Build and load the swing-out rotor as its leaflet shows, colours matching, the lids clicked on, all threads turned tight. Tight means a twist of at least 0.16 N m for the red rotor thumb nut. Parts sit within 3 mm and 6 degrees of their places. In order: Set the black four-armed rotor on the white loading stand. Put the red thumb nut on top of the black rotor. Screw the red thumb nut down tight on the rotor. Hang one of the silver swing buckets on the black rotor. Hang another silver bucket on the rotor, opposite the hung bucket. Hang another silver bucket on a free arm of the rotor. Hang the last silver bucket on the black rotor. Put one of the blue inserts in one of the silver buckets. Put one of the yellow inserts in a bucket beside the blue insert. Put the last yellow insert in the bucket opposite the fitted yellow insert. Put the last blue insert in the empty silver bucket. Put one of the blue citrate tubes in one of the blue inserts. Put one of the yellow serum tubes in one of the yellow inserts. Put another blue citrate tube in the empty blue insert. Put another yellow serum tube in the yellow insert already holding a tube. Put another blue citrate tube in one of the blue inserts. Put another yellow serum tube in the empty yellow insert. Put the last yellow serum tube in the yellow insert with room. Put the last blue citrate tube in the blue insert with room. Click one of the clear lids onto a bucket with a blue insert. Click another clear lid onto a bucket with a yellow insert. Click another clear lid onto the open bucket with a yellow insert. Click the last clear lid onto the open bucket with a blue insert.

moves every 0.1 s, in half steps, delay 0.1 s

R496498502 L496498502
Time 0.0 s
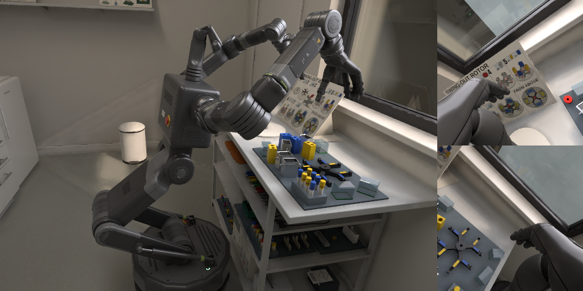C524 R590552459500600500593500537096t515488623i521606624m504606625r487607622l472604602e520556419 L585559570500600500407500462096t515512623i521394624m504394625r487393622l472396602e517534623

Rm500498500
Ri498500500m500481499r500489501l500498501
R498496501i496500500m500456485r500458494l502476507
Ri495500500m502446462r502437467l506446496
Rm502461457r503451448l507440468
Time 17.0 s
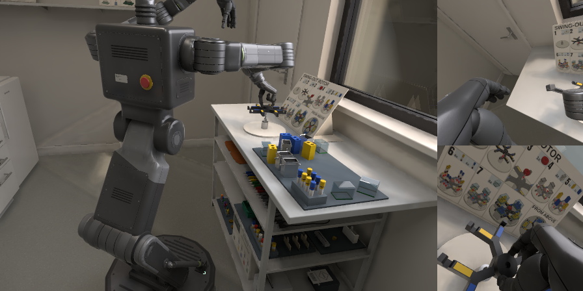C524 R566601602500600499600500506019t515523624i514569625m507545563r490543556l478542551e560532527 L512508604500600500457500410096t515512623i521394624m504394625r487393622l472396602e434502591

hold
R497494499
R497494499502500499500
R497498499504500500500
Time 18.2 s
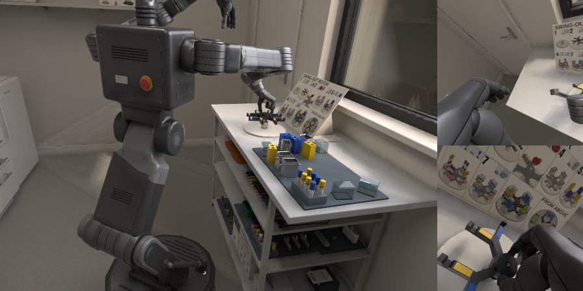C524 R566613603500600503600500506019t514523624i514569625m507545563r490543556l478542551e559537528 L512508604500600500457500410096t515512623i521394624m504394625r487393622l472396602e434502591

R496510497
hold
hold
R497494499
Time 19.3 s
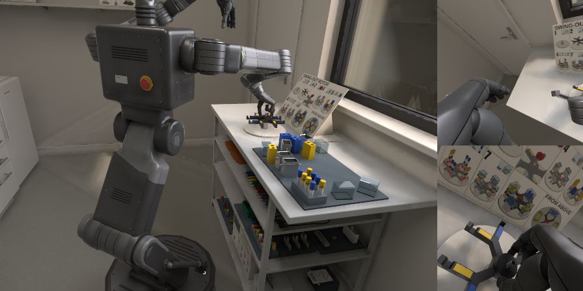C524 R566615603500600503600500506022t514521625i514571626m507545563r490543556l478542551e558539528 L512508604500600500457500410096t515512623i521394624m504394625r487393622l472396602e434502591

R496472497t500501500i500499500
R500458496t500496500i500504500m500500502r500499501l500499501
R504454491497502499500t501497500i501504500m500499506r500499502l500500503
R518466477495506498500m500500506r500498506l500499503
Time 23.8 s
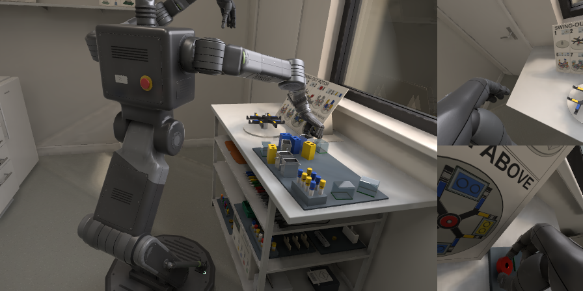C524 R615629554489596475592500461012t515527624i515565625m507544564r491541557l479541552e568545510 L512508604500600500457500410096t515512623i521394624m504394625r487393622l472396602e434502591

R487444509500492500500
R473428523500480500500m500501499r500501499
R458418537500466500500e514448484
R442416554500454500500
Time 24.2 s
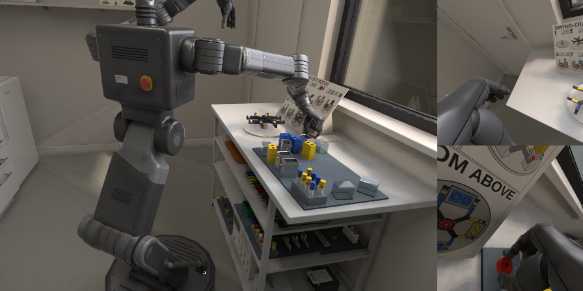C524 R612618557492596474595500470013t515527624i515565625m507545563r490542556l478541551e571537506 L512508604500600500457500410096t515512623i521394624m504394625r487393622l472396602e434502591

R429420568500442500500
R420434577500434500500
R418454578500432500500
R417474579500430500500e494482519
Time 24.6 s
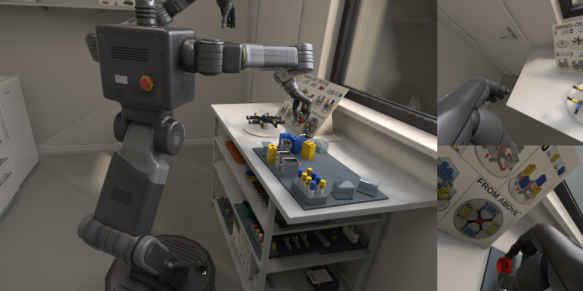C524 R598603570503596473600500510013t515527624i515565625m507545562r490542556l478541551e571530506 L512508604500600500457500410096t515512623i521394624m504394625r487393622l472396602e434502591

R417488576500430500500e491484522
R419498575500432500500
R418502578501432502500
R419510575501432502500
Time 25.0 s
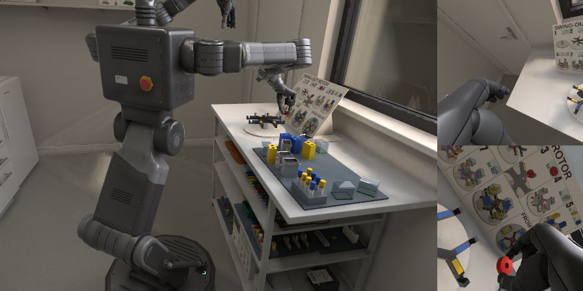C524 R583602586515596477584500555013t515527624i515565625m507545562r490542556l478541551e569528511 L512508604500600500457500410096t515512623i521394624m504394625r487393622l472396602e434502591

R424508570502436499500
R435508558502444499500e488500524
R449508546500456500500 Le508506498
R466504531501472502500
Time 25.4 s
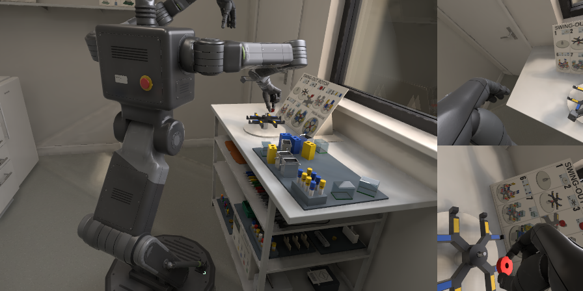C524 R568604601524596486551500586013t515527624i515565625m507545562r490542556l478541551e567528516 L512508604501600500457500410096t515512623i521394624m504394625r487393622l472396602e434502591

R480506514501486502500
R491496505503494501500
hold
R497498499
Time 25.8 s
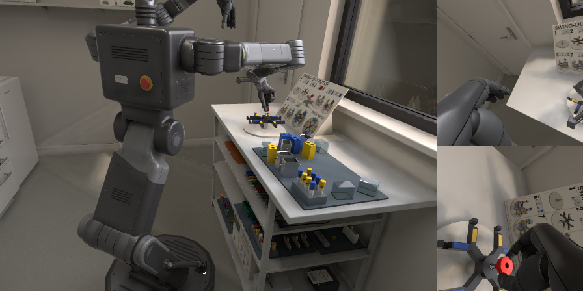C524 R566605603524596488545500589013t515527624i515565625m507545562r490542556l478541551e567529516 L512508604500600500457500410096t515512623i521394624m504394625r487393622l472396602e435503591

hold
hold
R497500499
R499506498
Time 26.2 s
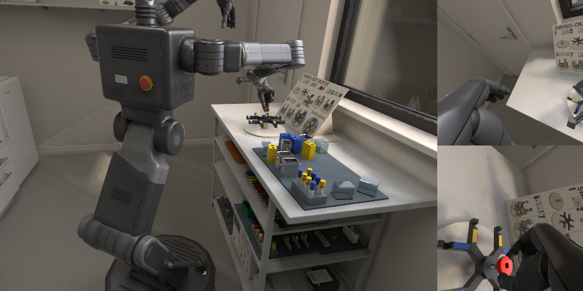C524 R566605603524596488545500589013t515527624i515565625m507545562r490542556l478541551e567529516 L512508604500600500457500410096t515512623i521394624m504394625r487393622l472396602e435503591

R498514496
R496518497
R497516499
R497510499
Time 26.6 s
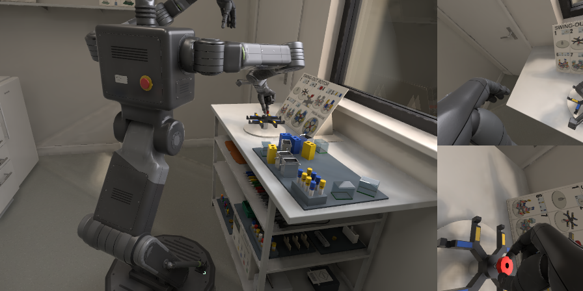C524 R566609603524596488545500589013t515527624i515565625m507545562r490542556l478541551e566531517 L512508604500600500457500410096t515512623i521394624m504394625r487393622l472396602e435503591

R497504499
hold
hold
hold
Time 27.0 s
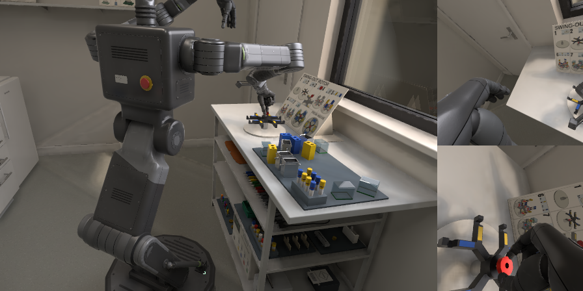C524 R566610603524596488545500589013t515527624i515565625m507545562r490542556l478541551e566532517 L512508604500600500457500410096t515512623i521394624m504394625r487393622l472396602e435503591

R497498499502506499500
R497498499502514499500e493498513
R497498499500524500500
R497498499499530498500
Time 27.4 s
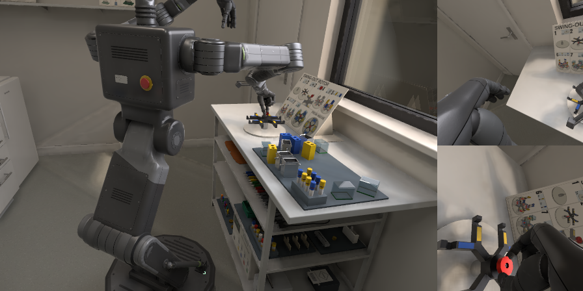C524 R566610603523596487553499585013t515527624i515565625m507545562r490542556l478541551e565532519 L512508604500600500457500410096t515512623i521394624m504394625r487393622l472396602e435503591

R497500499499536498500
R500500500500538500500
R497498499500540500500
R499498498500542500500
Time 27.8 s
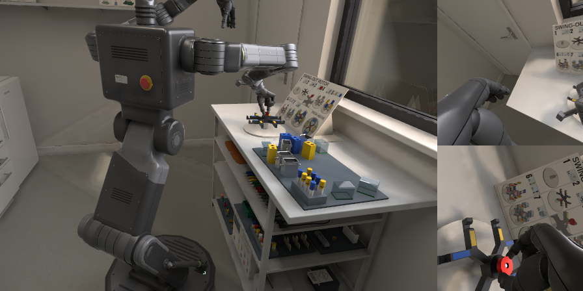C524 R566610603518596480575499566013t515527624i515565625m507545562r490542556l478541551e561534524 L512508604500600500457500410096t515512623i521394624m504394625r487393622l472396602e435503591

R499498498500542500500e473506536
R499498498500542500500
R499498498499542498500
R499498498499540498500
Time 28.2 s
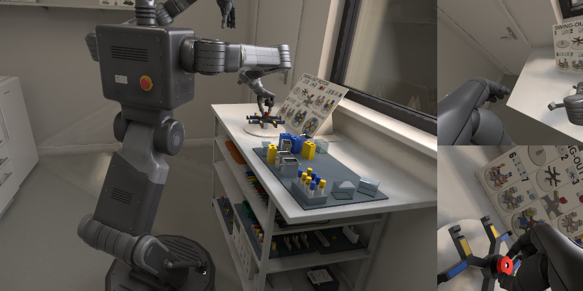C524 R566610603513596476589499545013t515527624i515565625m507545562r490542556l478541551e556535531 L512508604500600500457500410096t515512623i521394624m504394625r487393622l472396602e435503591

R499498498500540500500
R499498498500538500500
R496498497500530500500
R496498497500520500500t502509498i501491497r500501500
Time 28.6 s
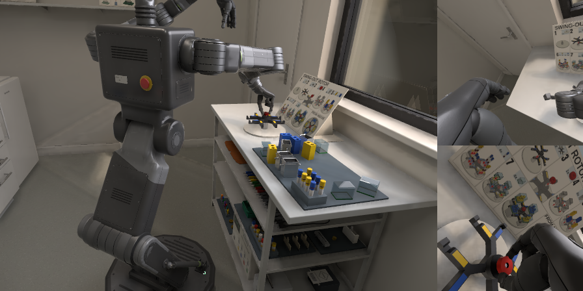C524 R566610603506596474598499521013t515527624i515565625m507545562r490542556l478541551e551538536 L512508604500600500457500410096t515512623i521394624m504394625r487393622l472396602e435503591

R496498497500510500500t500503499i500497499r500501500
Rt500499500i500501500r500499500
Rt499498500i500501500r500499500
Rt499498500i500501500
Rt500497500i500501500
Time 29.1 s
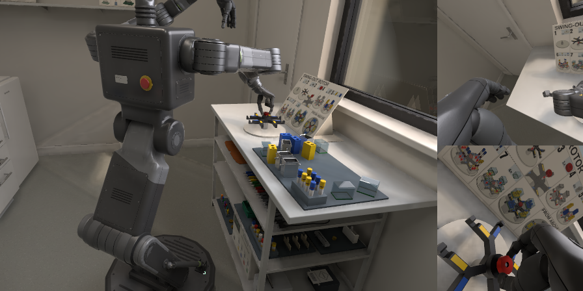C524 R566610603505596474599499516016t515526624i515568625m507545562r490542556l478541551e551538537 L512508604500600500457500410096t515512623i521394624m504394625r487393622l472396602e435503591

Rt500495500i500505500m500499502r500500501l500499501
Rt500497500m500499505r500498503l501498503
Rt500498500i500503500m500499506r500499506l500498505
Rm499500506r500499504
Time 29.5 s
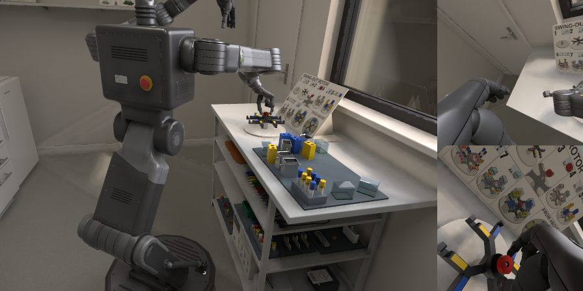C524 R566610603505596474599499517021t515522624i515572625m507544567r490540560l479539554e551538537 L512508604500600500457500410096t515512623i521394624m504394625r487393622l472396602e435503591

Rm499500506r500500503l500500502
Rm500500505r500500502l501500502
Rr500500502
Rr500500502l500500502
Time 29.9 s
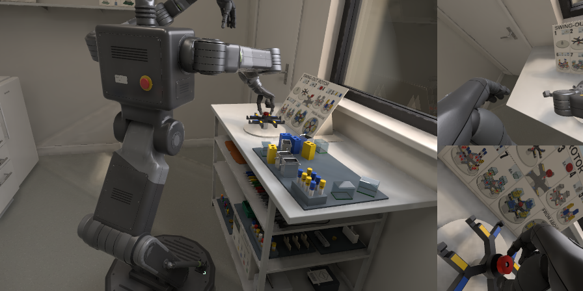C524 R566610603505596474599499517022t515522624i515573625m506544574r490540565l479539559e551538537 L512508604500600500457500410096t515512623i521394624m504394625r487393622l472396602e435503591

Rm500500501r500500502l500500502
Rr500500502
R492496502500498500500
R478496509501494502500
R476494501504486503500e507488496
R487496480507476501500
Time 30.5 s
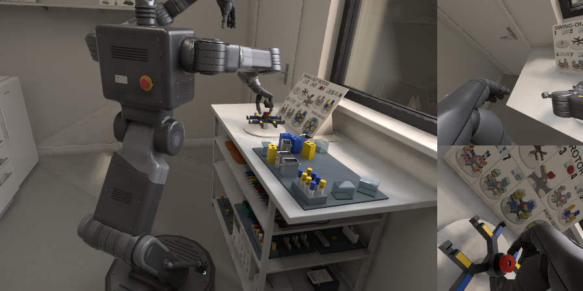C524 R564610604505597475598500521023t515522624i515576626m506544574r490540566l479539559e551537537 L512508604500600500457500410096t515512623i521394624m504394625r487393622l472396602e435503591

R495496460508468503500i500496499
R490498454509464504500i500494499
R476498458509464504500i500492499
R463498467510464506500
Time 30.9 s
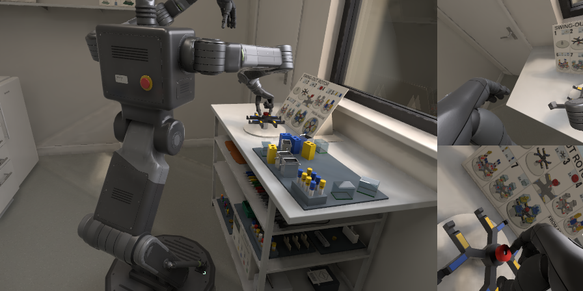C524 R563610597509598482590500543024t515521624i514577625m506544574r490540566l479539559e561534524 L512508604500600500457500410096t515512623i521394624m504394625r487393622l472396602e435503591

R455496487510464506500i501491499
R454496510510464506500
R471498531508464507500i501499500
R499500541506464508500i500503501e506496490
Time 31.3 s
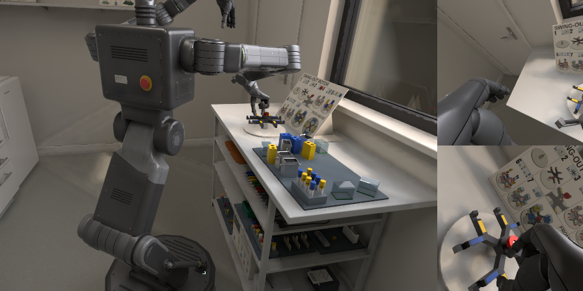C524 R555610598508599491577500564020t515521624i515569625m506544574r490540566l479539559e565534519 L512508604500600500457500410096t515512623i521394624m504394625r487393622l472396602e435503591

R527500531506464508500e513494478
R547498512508464507500
R551494490508464507500
R545496477506466508500
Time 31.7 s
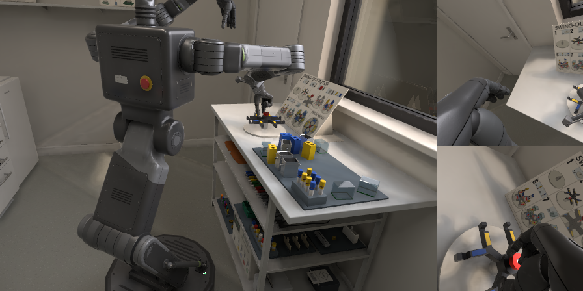C524 R562610602503600498555500583023t515522624i516574626m506544574r490540566l479539559e568533513 L512508604500600500457500410096t515512623i521394624m504394625r487393622l472396602e435503591

R535498467505472506500
R524498459505482504500i499496499
R501500454502490504500i499493499
R479498455i500491499
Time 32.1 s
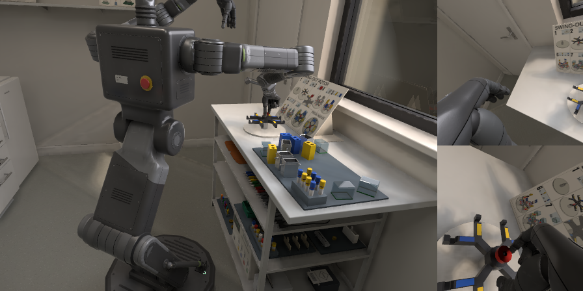C524 R567610596501600500546499589025t515521624i514578626m506544574r490540566l479539559e573533501 L512508604500600500457500410096t515512623i521394624m504394625r487393622l472396602e435503591

R456498471i501490499
R441498494i502491499e497500511
R447498523i501497499e490496537
R470500547i500502500
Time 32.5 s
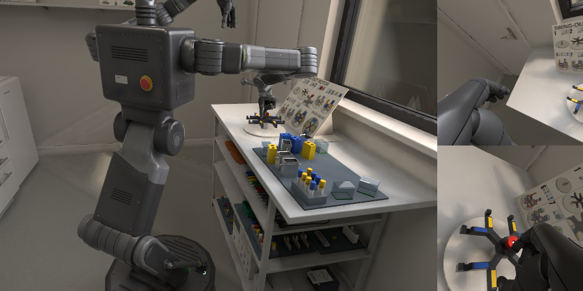C524 R558610594500600500545500589020t515521624i515569625m506544574r490540566l479539559e572533502 L512508604500600500457500410096t515512623i521394624m504394625r487393622l472396602e435503591

R502500548
R531496534i500503501
R545496509
R542498490
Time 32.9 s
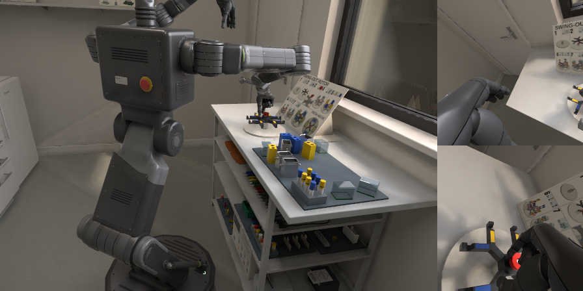C524 R563610601499600500545500589022t515522624i516574626m506544574r490540566l479539559e571533508 L512508604500600500457500410096t515512623i521394624m504394625r487393622l472396602e435503591

R531500491
R514502506
R501502515500500500500i499495499
Ri499496499
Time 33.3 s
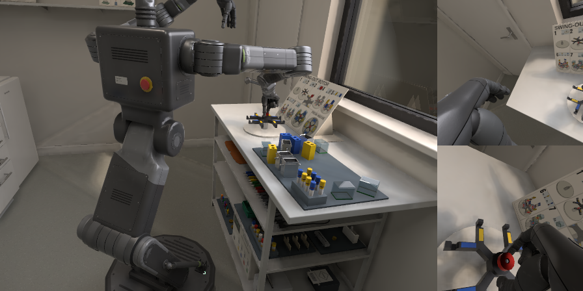C524 R566611602500600500545500589022t515522624i515573625m506544574r490540566l479539559e571534508 L512508604500600500457500410096t515512623i521394624m504394625r487393622l472396602e435503591

R496498505i500499500
hold
hold
R487496491
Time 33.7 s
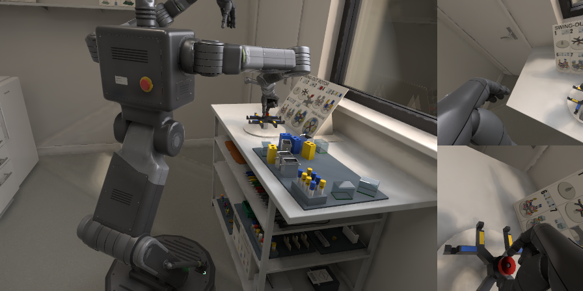C524 R566611603500600500545500589022t515521624i515572625m506544574r490540566l479539559e570534508 L512508604500600500457500410096t515512623i521394624m504394625r487393622l472396602e435503591

R478494484
R492494479
R511494478
R518496469e509492478
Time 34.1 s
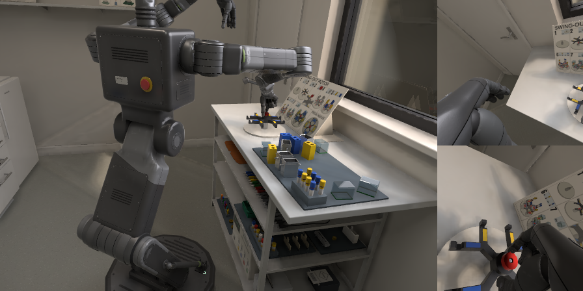C524 R566610600500600500545500589025t515521624i515578626m506544574r490540566l479539559e571534506 L512508605500600500457500410096t515512623i521394624m504394625r487393622l472396602e435503591

R512498458i500492499
R491498455i500490499
R468498460i501488499
R446498483i501490499
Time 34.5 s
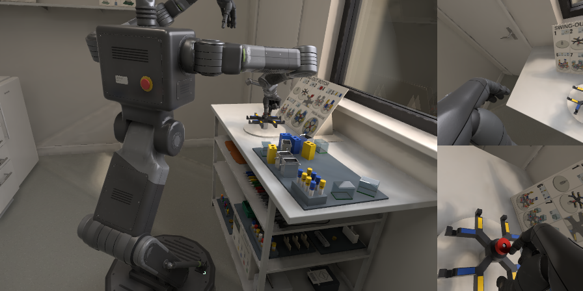C524 R564610592500600500545500589021t515521624i515570625m506544574r490540566l479539559e574532499 L512508604500600500457500410096t515512623i521394624m504394625r487393622l472396602e435503591

R440498510i501494499
R458500537i500502500
R486498552i500504500
R517498543i500504501
